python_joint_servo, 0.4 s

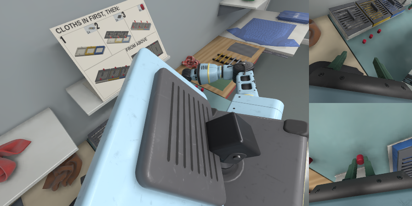R joints 95 80 -89 98 74 -62 -140, 479 -524 35, 25 -8 -97, 30 95 0, 21. L joints 93 77 -76 136 77 -48 9, 425 213 154, 40 -53 -75, -79 -61 1, 79. Torso joints 435. Base. Camera 130 160 821, 44 -48 -76, -80 -59 -9
right.servo_j([1.665, 1.393, -1.550, 1.709, 1.300, -1.088, -2.447])
right.gripper.move(0.021)
left.servo_j([1.623, 1.337, -1.329, 2.368, 1.347, -0.838, 0.149])
left.gripper.move(0.079)
torso.move(0.435)
base.move(0.000, 0.000, 0.000)

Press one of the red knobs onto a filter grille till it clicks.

right.servo_j([1.760, 1.403, -1.568, 1.769, 1.317, -1.171, -2.423])
right.gripper.move(0.011)
left.servo_j([1.620, 1.336, -1.332, 2.365, 1.345, -0.836, 0.148])
torso.move(0.436)
